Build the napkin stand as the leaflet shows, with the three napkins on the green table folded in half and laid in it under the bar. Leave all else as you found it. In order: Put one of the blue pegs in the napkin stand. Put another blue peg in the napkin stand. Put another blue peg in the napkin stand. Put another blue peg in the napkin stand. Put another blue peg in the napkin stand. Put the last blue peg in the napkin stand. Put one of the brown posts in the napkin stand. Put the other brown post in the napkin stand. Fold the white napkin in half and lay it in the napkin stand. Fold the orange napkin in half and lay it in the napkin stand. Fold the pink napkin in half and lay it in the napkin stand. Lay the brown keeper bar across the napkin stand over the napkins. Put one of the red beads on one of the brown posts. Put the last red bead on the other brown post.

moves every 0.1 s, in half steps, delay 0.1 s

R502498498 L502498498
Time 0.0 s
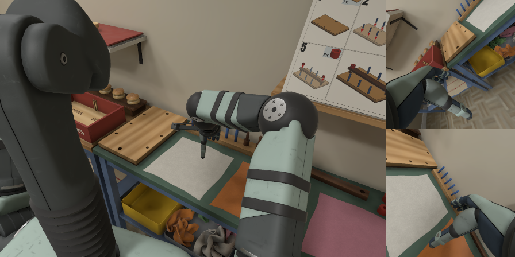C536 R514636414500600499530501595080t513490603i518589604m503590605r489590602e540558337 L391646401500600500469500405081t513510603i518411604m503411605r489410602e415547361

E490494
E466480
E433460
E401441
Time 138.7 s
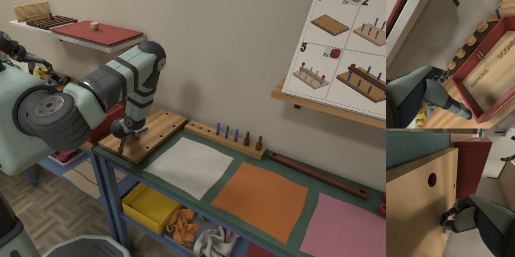C536 R442665469547571553425500566002t512528605i513549607m505536562r492534556e471566427 L338621515500600500445500417081t513510603i518411604m503411605r489410602e350522469

Rt501509497i502488496m500500498r500500498
Rt502514495i503485494m500500497
Rr500500497
Rt502514495i503485494m500500497
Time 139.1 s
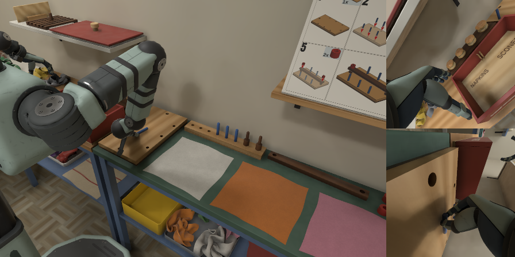C536 R442665469547571553425500567001t513528604i514547606m505536560r492534554e471566427 L338621515500600500445500417081t513510603i518411604m503411605r489410602e350522469

R501502496m500500497r500500498
Rr500500498
Ri500484494m500500497r500500498
hold
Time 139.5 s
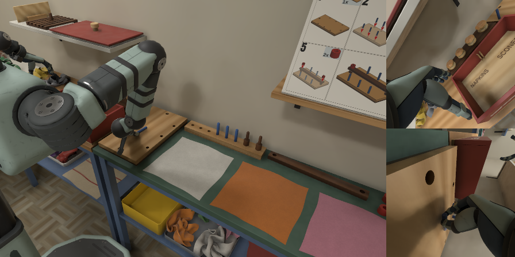C536 R442664470547571553425499567000t512529604i517547606m505536556r492534551e472566426 L338621515500600500445500417081t513510603i518411604m503411605r489410602e350522469

R500504492t503513496m500500498r500500498
R500502492
R500500494t505513496m500501498r500500498
R500496494
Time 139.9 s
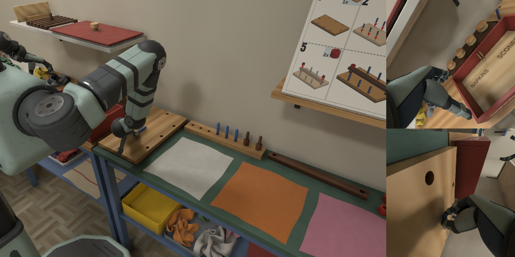C536 R442664469547571553425500567001t512528604i518546607m505537554r492534549e472565426 L338622515500600500445500417081t513510603i518411604m503411605r489410602e350522469

R500494494
R500490497t505512496i497486494r500501499
R500490497t504508498i496491496
R500490497t503507499i498492497m500500501
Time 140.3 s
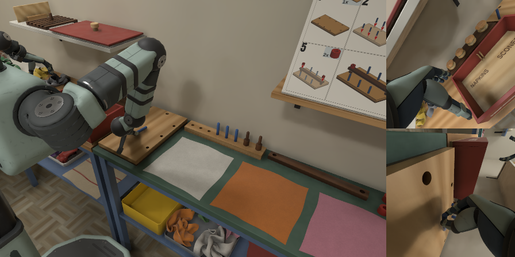C536 R442663469547571552425500566002t515528605i513547606m505537553r492535548e471564426 L338621515500600500445500417081t513510603i518411604m503411605r489410602e350522469

R501492499t501508498i501493498r500501501
Rt500508498m500500502
R500498497t499508498
R500498497
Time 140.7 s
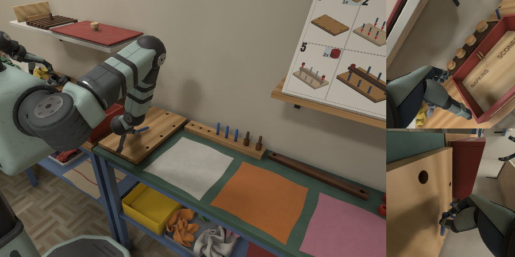C536 R442662469547571552425500566002t515528605i513548606m505537555r492535549e471563426 L338621515500600500445500417081t513510603i518411604m503411605r489410602e350522469

hold
hold
R500496497
R500492497499502501500
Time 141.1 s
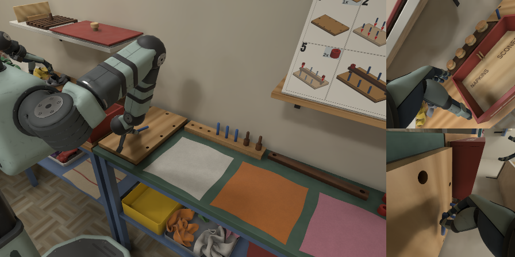C536 R442661469547571552425500566002t514528605i513548606m505538555r492535549e471562425 L338621515500600500445500417081t513510603i518411604m503411605r489410602e350522469

R500490497496504504500
R500486497494504506500
R501482499494506506500
R501478499494508509500
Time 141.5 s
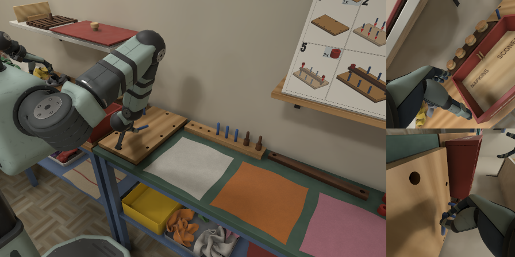C536 R442659469546575548428500569002t514528605i513548606m505538555r492535549e471557424 L338621515500600500445500417081t513510603i518411604m503411605r489410602e350522469

R500476500492510511500
R500474500489510511500
R499474499489512514500
R496476499489514517500t499507498
